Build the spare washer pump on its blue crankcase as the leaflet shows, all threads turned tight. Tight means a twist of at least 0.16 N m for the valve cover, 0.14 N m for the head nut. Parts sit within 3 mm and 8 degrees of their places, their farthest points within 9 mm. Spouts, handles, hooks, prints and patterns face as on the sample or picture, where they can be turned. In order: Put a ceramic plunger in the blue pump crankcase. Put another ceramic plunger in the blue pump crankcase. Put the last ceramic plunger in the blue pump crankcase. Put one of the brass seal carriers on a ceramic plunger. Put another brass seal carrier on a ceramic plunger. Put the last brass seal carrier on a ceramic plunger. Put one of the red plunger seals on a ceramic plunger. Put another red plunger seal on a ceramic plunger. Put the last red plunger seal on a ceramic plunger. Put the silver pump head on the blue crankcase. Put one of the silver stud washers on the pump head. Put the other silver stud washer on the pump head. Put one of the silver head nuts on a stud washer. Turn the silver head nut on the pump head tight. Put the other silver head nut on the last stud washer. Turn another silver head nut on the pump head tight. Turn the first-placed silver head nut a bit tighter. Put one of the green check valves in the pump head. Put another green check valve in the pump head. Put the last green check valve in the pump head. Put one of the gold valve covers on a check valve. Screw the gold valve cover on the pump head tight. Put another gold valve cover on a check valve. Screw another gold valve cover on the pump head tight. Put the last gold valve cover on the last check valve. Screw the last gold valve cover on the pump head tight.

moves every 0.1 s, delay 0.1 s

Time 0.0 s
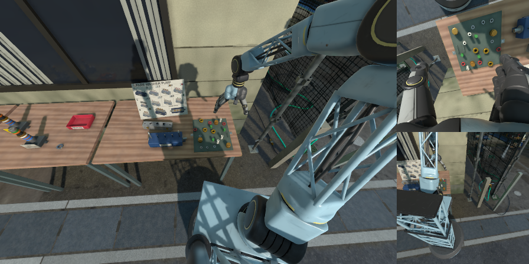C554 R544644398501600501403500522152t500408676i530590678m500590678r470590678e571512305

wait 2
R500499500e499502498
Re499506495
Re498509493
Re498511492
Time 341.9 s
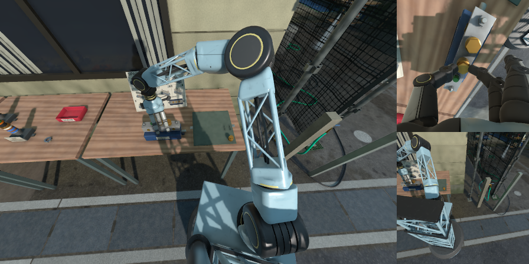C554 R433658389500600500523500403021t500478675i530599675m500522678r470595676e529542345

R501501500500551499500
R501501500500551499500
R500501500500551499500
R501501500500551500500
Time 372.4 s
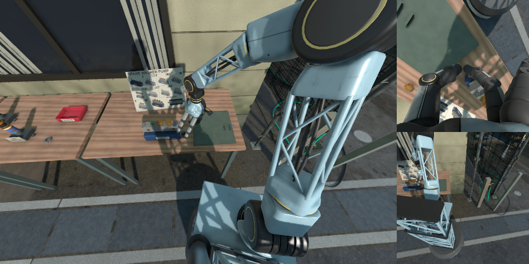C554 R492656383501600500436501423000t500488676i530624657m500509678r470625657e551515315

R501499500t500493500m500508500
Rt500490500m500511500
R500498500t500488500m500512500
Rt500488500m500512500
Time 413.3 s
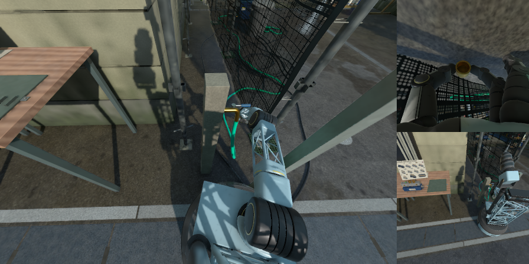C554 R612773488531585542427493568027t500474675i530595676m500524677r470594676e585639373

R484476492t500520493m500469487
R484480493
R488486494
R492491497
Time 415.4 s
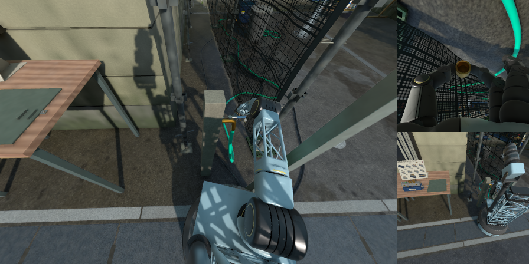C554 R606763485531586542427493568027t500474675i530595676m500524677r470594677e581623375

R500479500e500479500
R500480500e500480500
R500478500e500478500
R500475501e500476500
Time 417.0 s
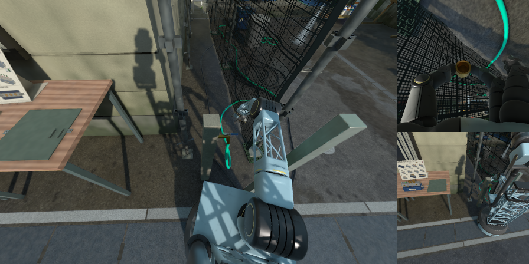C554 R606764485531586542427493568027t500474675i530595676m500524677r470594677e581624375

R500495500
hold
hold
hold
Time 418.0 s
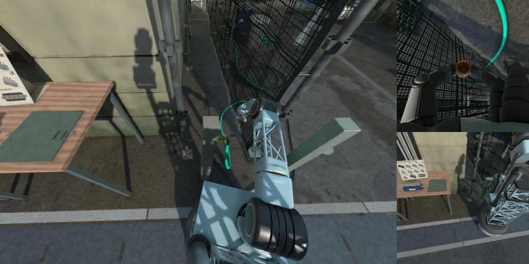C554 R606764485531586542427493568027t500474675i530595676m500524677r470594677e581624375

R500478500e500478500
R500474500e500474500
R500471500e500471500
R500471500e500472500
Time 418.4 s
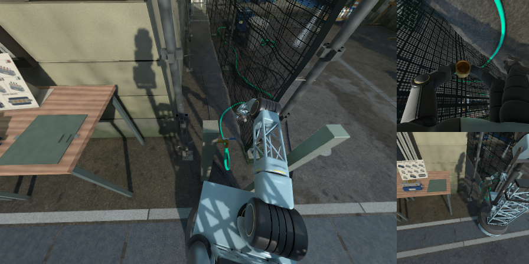C554 R606763485531586542427493568027t500474675i530595676m500524677r470594677e581623375

Re501484500
R500485500e500485500
R500482499e500481500
R500475501e499476500
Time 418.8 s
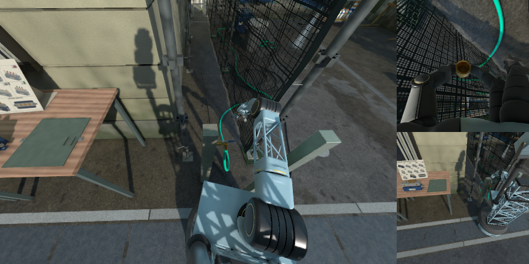C554 R606763486531586542427493568027t500474675i530595676m500524677r470594677e581623375

R500478499e500477501
R500478500e499478501
R500475500e500476500
R500477500e500477500
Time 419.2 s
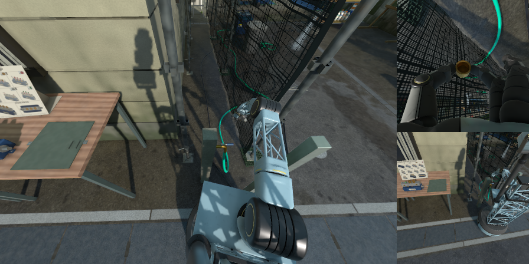C554 R606763485531586542427493568027t500474675i530595676m500524677r470594677e581623375

R500476500e501477500
R500475500e500475500
R500474500e499475501
R500475500e499475500
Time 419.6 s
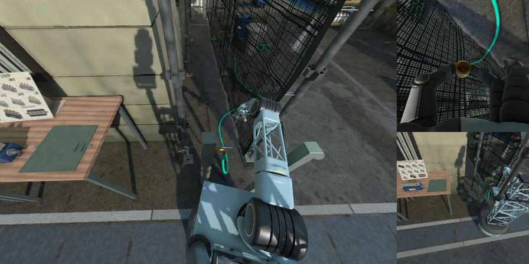C554 R606763485531586542427493568027t500474675i530595676m500524677r470594677e581623375

R500476500e500476500
R500475500e500475500
R500474500e501475500
R500475500e500475500
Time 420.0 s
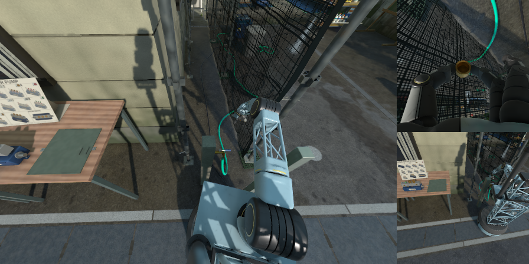C554 R606763485531586542427493568027t500474675i530595676m500524677r470594677e581623375

R500477500e500477500
R500481500e500481500
R500486500e500486500
R500491499
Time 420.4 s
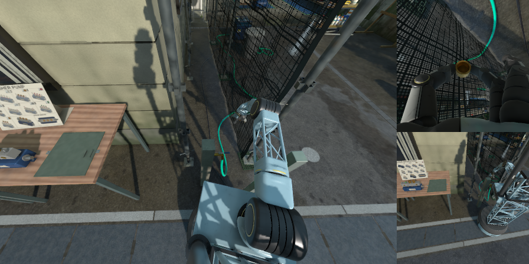C554 R606764486531586542427493568027t500474675i530595676m500524677r470594677e581624375

Re499495501
hold
hold
hold
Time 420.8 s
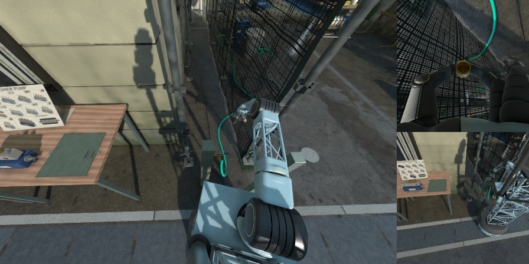C554 R606765485531586542427493568027t500474675i530595676m500524677r470594677e581624375

hold
R500499500
hold
R500498500
R501496500
R501494500500501500500
R501492500
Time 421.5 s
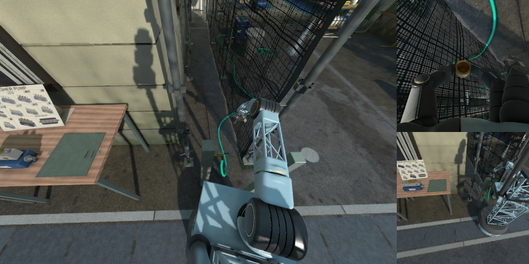C554 R606764485531586542427493568027t500474675i530595676m500524677r470594677e581623375

R501490501500501500500
R502487501499501501500
R502486500499502501500
R503484500499502501500
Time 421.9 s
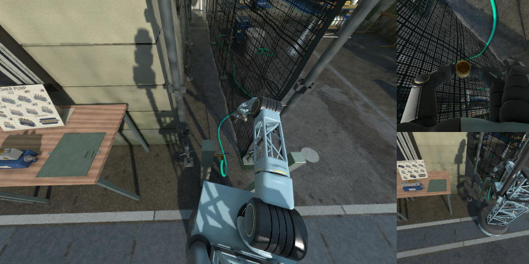C554 R607760486531586540428493569027t500474675i530595676m500524677r470594677e583620374

R501483500499502501500
R502480500499502501500
R503479499499502501500
R503477499499502501500
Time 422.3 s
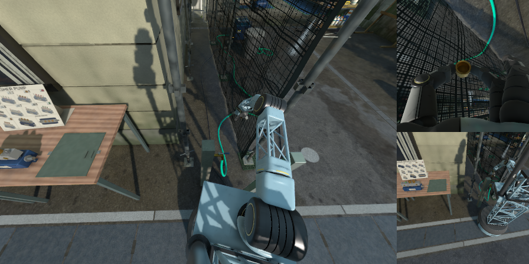C554 R608753485531587539430493571027t500474675i530595676m500524677r470594677e584614373

R503475499498503501500e501480497
R503474497498503501500
R502472497498503501500
R504471496498503501500
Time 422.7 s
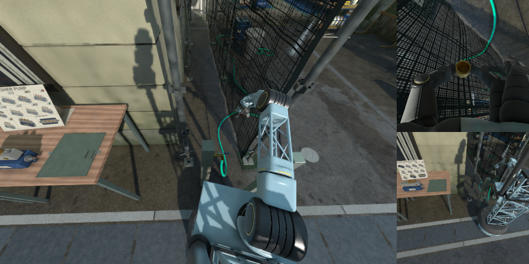C554 R609742484531588535433494574027t500474675i530595676m500524677r470594677e585606372

R503469496498503501500
R502469495498503502500e501475495
R503467495498504502500e500473493
R503465493498504502500
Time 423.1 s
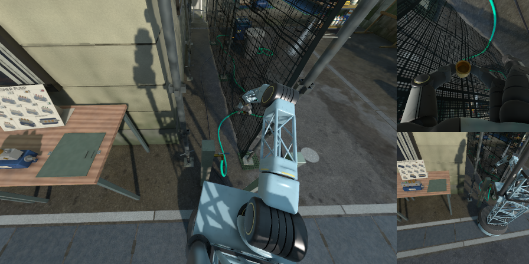C554 R610731483531590532436494577027t500474675i530595676m500524677r470594677e586596370

R502465492498504502500
R502464491498504502500
R502464489498504502500e500471491
R501463488498504502500e498469490
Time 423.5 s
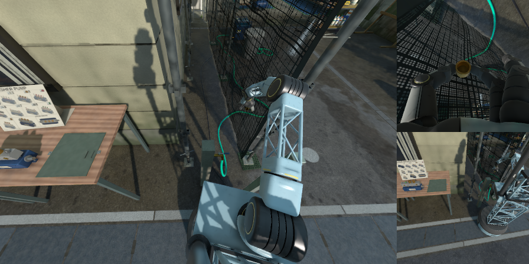C554 R611717479530591529441494580027t500474675i530595676m500524677r470594677e587584366

R500462487498504502500e498469489
R501462486497505502500e499470488
R501462485497505502500e499471487
R499462483497505502500e498469485
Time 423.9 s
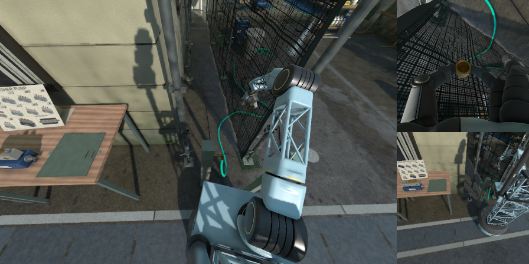C554 R611703474529592525446495584027t500474675i530595676m500524677r470594677e586571361

R499462482498505503500e498469484
R499461481498505503500e497468483
R498462480498504503500e496469482
R497462478497504502500e495469481
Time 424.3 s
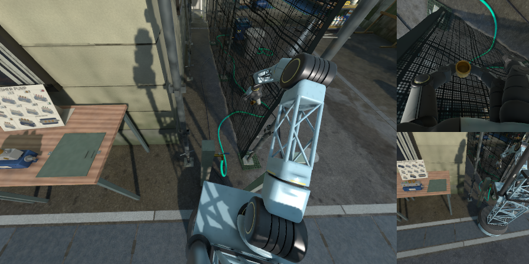C554 R611687466527594521452495587027t500474675i530595676m500524677r470594677e585558354

R497463477497505503500e495470480
R496463477498505503500e495470479
R496464475498505503500e494471478
R495464474497504503500e493471478
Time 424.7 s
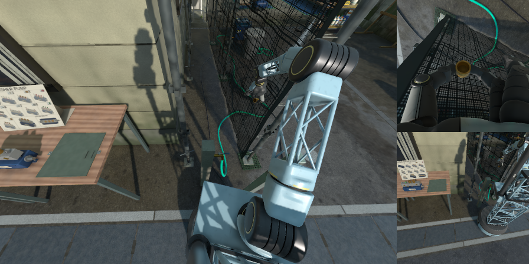C554 R609671455524596516458495591027t500474675i530595676m500524677r470594677e583545345

R495465473497504503500e492472477
R494466473498505503500e491472476
R493468471498505503500e491474476
R492467471498504503500e490474475
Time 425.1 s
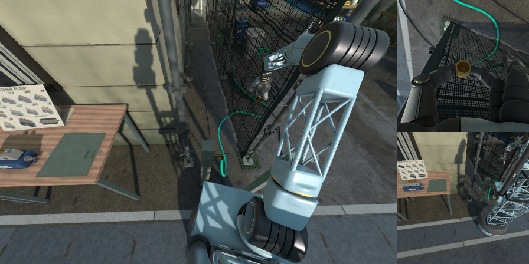C554 R607659445522597513463496593027t500474675i530595676m500524677r470594677e579534335

R492469471497504503500e490476475
R492470471497504503500e490477475
R491471470498504503500e489478474
R490472469498504503500e488478473
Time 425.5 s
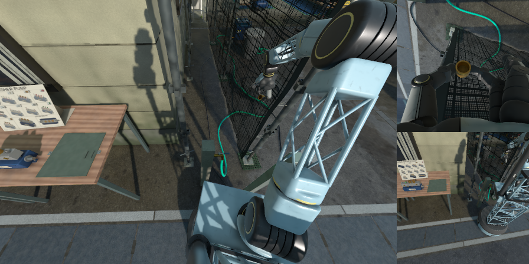C554 R603645432518598509469497595027t500474675i530595676m500524677r470594677e575524325

R490473469498504503500e488480473
R489474470498504503500e489481473
R489476470498503503500e489482473
R489476470498503503500e489483473
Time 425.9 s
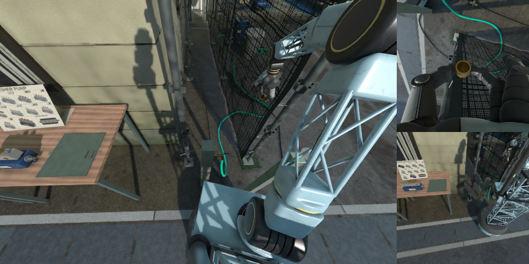C554 R598635419515599507474497596027t500474675i530595676m500524677r470594677e570515313

R489478470498503503500e489484473
R489479471498504502500e489486473
R488480471498503502500e490487473
R488481472499503503500e490488474
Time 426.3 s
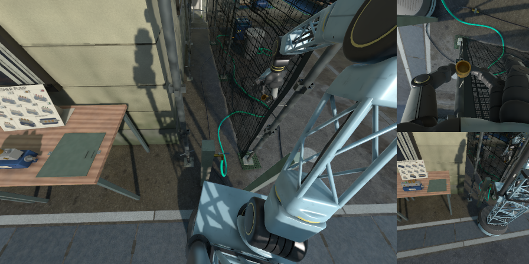C554 R594627409512599505478498598027t500474675i530595676m500524677r470594677e566509302

R489483472499503503500
R489483473499503502500
R488484474498502502500
R488485474498502503500
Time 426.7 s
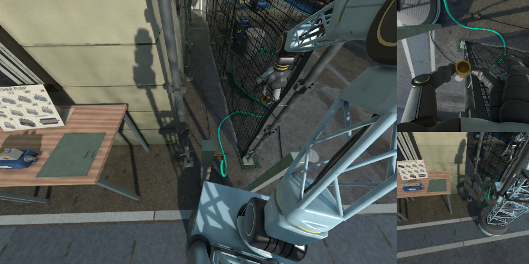C554 R590621397509600504482498598027t500474675i530595676m500524677r470594677e562505290

R489487476
R489488476499502502500
R489489478499502502500
R490489479499502502500
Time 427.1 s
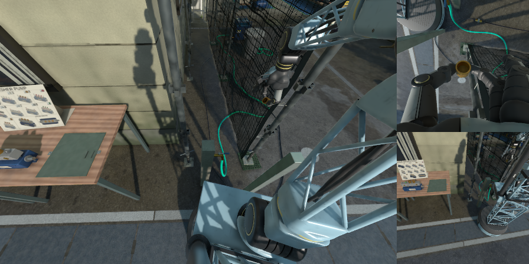C554 R585616387506600502484499599027t500474675i530595676m500524677r470594677e559502281

R491490480499501502500
R491491481499501502500
R491492482499501502500
R492493484499501502500
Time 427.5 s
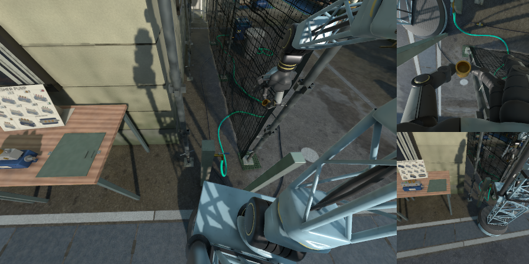C554 R581612379503600501486499599027t500474675i530595676m500524677r470594677e557500273

R492493485
R493493486499501501500
R493494487499501501500
R494496489
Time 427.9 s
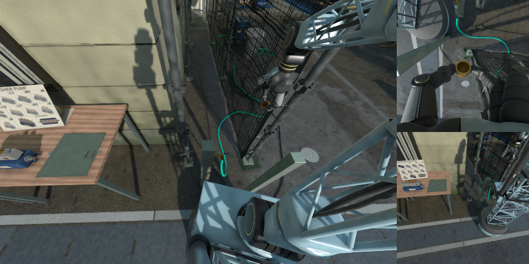C554 R578609373502600501487500599027t500474675i530595676m500524677r470594677e555499267

R495496491500501501500
R496496492
R497497493
R497498495499500501500
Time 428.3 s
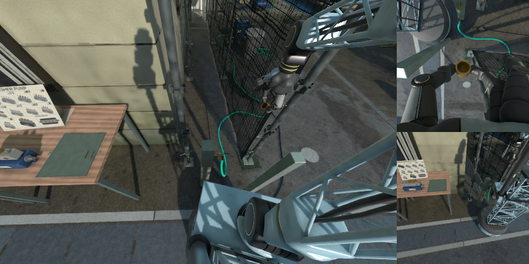C554 R576608370501600501488499599027t500474675i530595676m500524677r470594677e554499263

R498498496
R499499498
hold
hold
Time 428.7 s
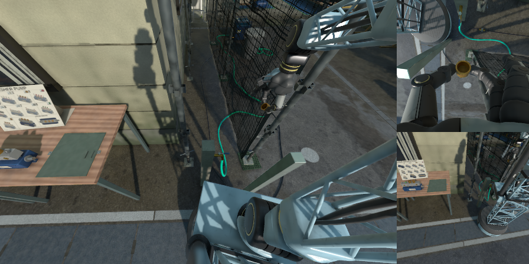C554 R575608368500600500488500599027t500474675i530595676m500524677r470594677e554499262

hold
R500499500 B499500500
B494500500
B485500500
B474500500
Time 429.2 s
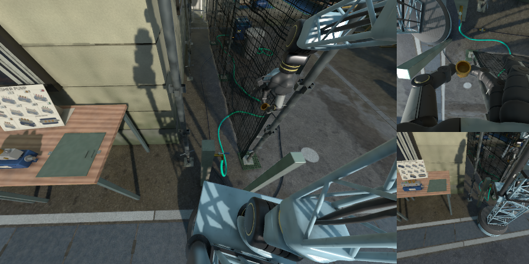C555 R575608368500600500488500599027t500474675i530595676m500524677r470594677e553499261

B463500500
B454500500
B446500500
B440500500
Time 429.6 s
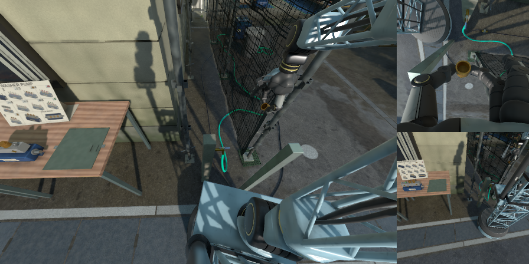C554 R575608368500600500488500599027t500474675i530595676m500524677r470594677e554499262

B434500500
B430500500
B427500500
B426500500
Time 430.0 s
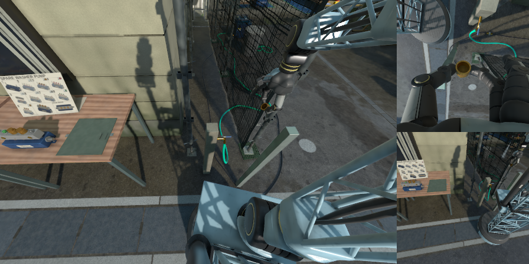C554 R575608368500600500488500599027t500474675i530595676m500524677r470594677e553499259

B426500500
B428500500
B432500500
B437500500
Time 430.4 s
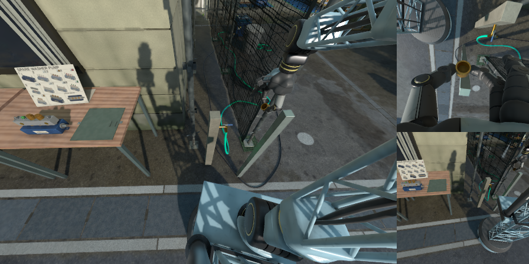C554 R575607368500600500488500599027t500474675i530595676m500524677r470594677e554499262

B443500500
B450500500
B459500500
B468500500
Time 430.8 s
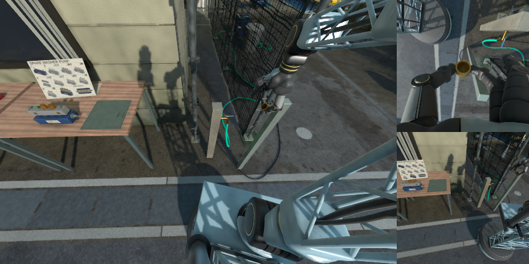C554 R575607368500600500488500599027t500474675i530595676m500524677r470594677e553499261

B479500500
B489500500
B497500501
B500500505
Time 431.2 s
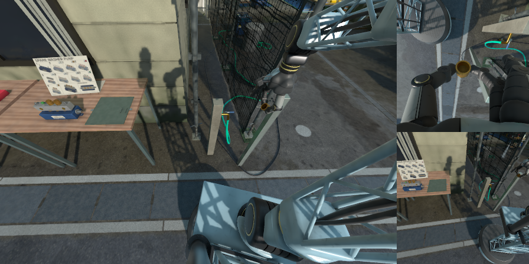C554 R575608368500600500488500599027t500474675i530595676m500524677r470594677e554499262

B501500512
B500500519
B500500524
B500500529
